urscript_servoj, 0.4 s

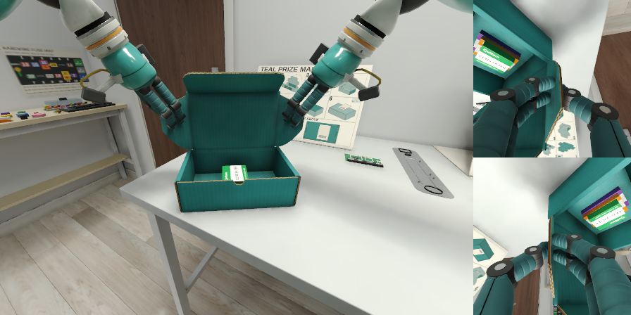R joints 68 57 -50 96 77 -66 -88, 574 -151 156, 39 38 -84, -73 68 -3, 0, tips 0 -8 145, 12 7 146, -12 7 147. L joints 63 45 -38 96 64 -79 -84, 573 115 154, 39 -35 -85, 70 71 4, 0, tips 0 10 146, 12 -4 145, -12 -8 147. Torso joints 485. Base. Head -3 27. Camera 199 -5 251, 89 -5 -45, -5 -100 0
servoj([1.1831, 0.9919, -0.8686, 1.6693, 1.3504, -1.1523, -1.5379]) # right
rq_move(255) # right
set_thumb([0.000, -0.008, 0.145]) # right
set_index([0.012, 0.007, 0.146]) # right
set_middle([-0.012, 0.007, 0.147]) # right
servoj([1.0913, 0.7803, -0.6573, 1.6687, 1.1245, -1.3710, -1.4685]) # left
rq_move(255) # left
set_thumb([0.000, 0.010, 0.146]) # left
set_index([0.012, -0.004, 0.145]) # left
set_middle([-0.012, -0.008, 0.147]) # left
set_torso([0.485])
set_base([0.000, 0.000, 0.0000])
set_head([-0.0518, 0.4713])

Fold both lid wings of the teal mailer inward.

servoj([1.1828, 0.9531, -0.9091, 1.8626, 1.0033, -1.2548, -0.8822]) # right
set_thumb([0.000, 0.007, 0.137]) # right
set_index([0.012, 0.000, 0.144]) # right
set_middle([-0.012, -0.005, 0.142]) # right
servoj([1.0833, 0.7107, -0.7095, 1.8232, 0.8206, -1.4945, -0.9053]) # left
set_thumb([0.000, -0.005, 0.139]) # left
set_index([0.012, 0.002, 0.142]) # left
set_middle([-0.012, 0.005, 0.142]) # left
